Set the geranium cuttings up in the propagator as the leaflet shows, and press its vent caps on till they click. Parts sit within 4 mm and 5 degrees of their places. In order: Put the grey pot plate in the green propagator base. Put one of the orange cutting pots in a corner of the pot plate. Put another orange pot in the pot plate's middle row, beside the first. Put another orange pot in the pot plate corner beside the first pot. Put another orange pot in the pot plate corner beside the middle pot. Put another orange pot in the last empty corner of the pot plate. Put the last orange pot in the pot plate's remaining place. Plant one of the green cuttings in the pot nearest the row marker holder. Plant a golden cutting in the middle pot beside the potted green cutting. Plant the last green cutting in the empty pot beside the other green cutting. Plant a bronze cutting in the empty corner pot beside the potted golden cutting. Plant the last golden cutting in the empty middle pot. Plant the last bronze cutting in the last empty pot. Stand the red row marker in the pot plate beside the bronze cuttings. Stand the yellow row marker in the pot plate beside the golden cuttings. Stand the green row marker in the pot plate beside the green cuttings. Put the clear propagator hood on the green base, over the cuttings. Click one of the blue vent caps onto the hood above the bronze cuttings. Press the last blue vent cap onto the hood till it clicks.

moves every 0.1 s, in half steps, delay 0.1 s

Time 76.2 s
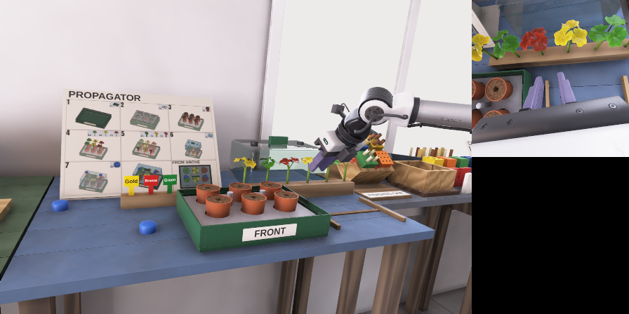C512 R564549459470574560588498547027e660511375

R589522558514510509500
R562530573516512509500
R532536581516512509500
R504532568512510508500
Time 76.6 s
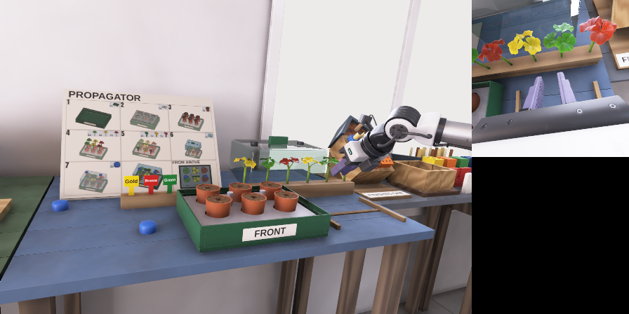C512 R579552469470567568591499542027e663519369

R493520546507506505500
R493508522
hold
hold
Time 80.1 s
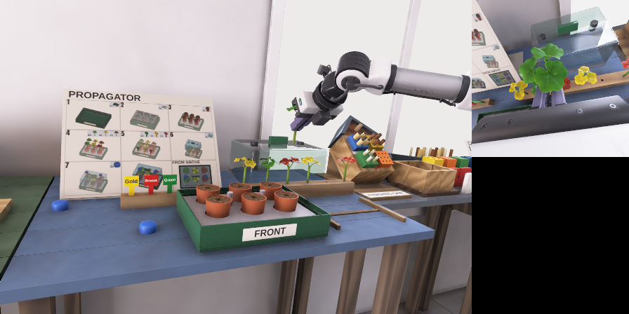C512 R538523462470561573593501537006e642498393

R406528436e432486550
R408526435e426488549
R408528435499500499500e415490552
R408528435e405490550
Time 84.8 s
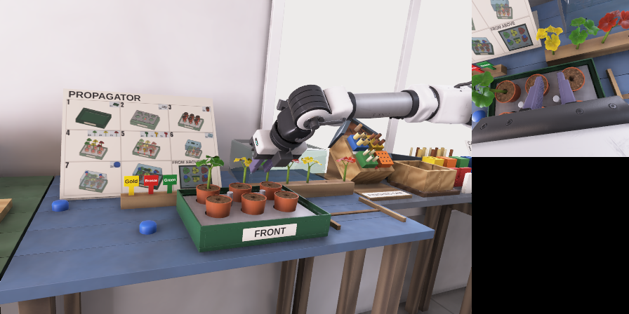C512 R518546439473569567593500537026e624499406

R494504532
R495502512500500500500
hold
hold
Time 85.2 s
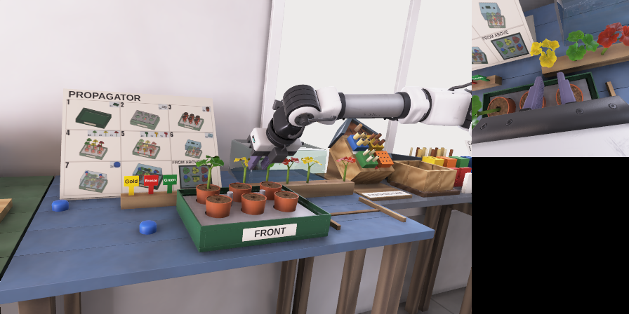C512 R518546448474570566593500537026e623500406

hold
R497512505
R492526515
R486550529
R479562540
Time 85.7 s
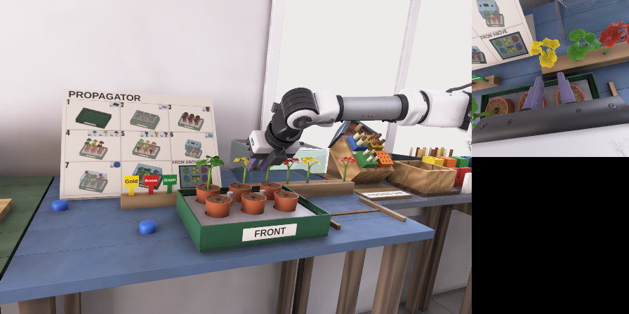C512 R517549449474570566593500537026e622502407

R479556545
R480538544
R485522537
R488516529500500500481
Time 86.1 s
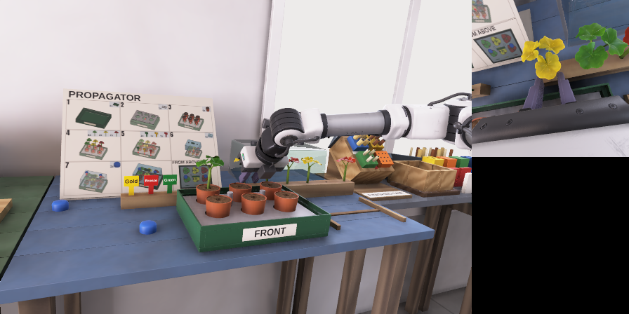C512 R513559458474570566593500537026e618507410

R492508518
hold
R499500501
hold
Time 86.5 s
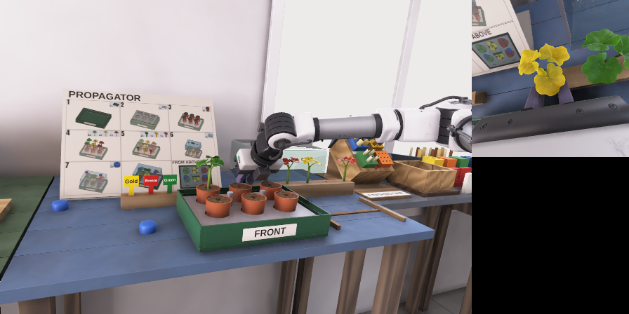C512 R511561462474570566593500537015e616509411

hold
R500500500
R500500500500500500497
hold
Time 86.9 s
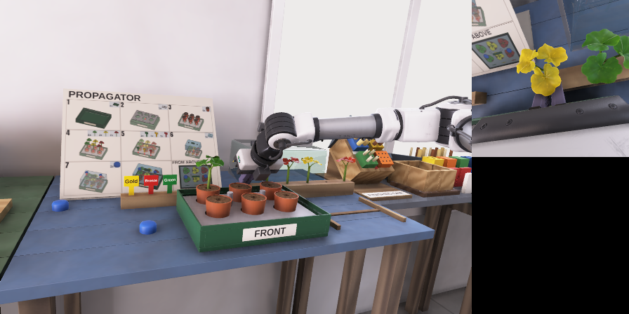C512 R511561462474570566593500537005e616509411

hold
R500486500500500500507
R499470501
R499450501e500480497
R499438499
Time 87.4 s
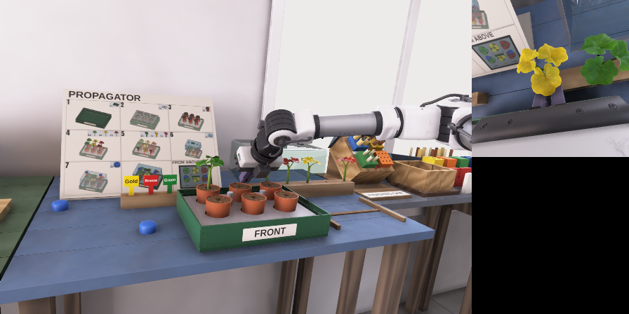C512 R511559462474570566593500537006e615507411

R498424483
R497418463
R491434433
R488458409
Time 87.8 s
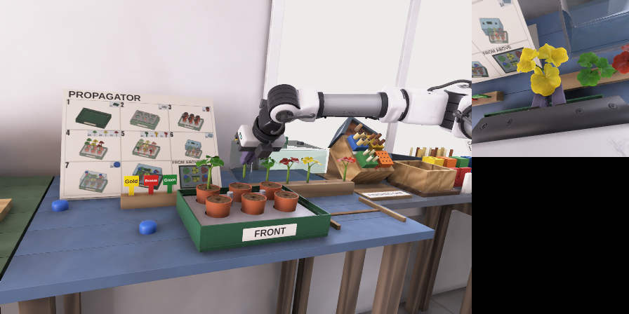C512 R511544458474570566593500537007e616500410

R486478397e486476499
R487490404e481484503
R491512436
R496526469
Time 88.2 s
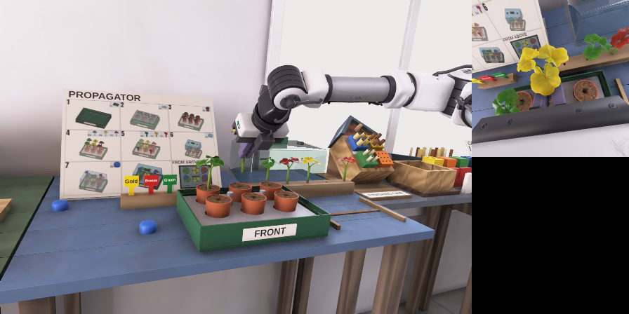C512 R508538439474570566593500537006e614494409

R499524493
hold
hold
hold
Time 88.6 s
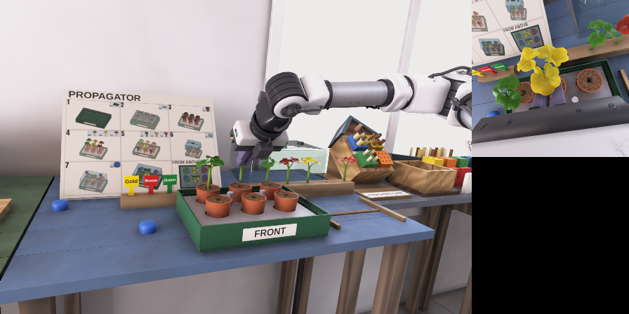C512 R508542436474570566593500537006e612495410

R501506499
R501514499
R501522499
R499528499
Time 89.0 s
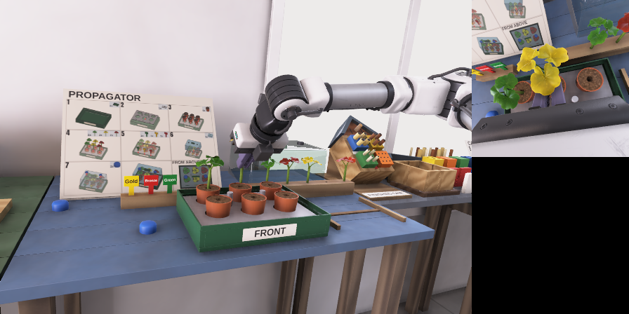C512 R508544435474570566593500537006e612496410

R499536499
R500542500
R500540500
R500532500
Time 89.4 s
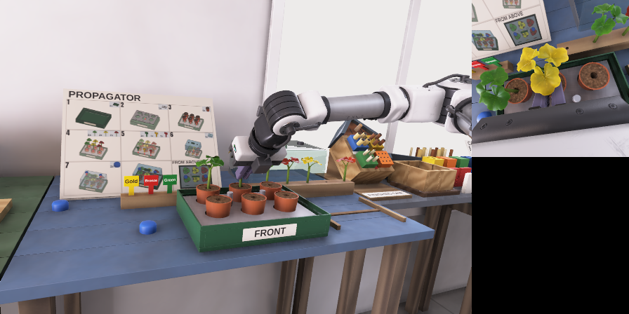C512 R508551435474570566593500537006e612499411

R500518500
hold
hold
R500500500500500500514
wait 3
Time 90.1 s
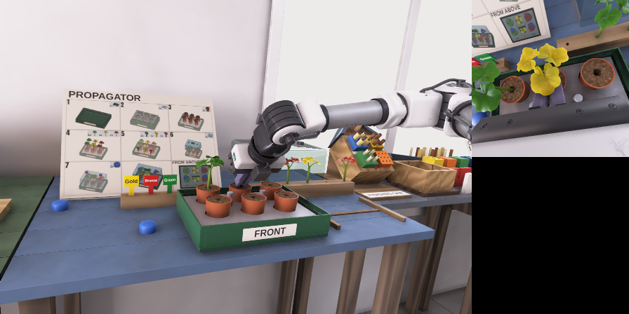C512 R508554435474570566593500537006e611501412

hold
hold
R501500499
R505494488
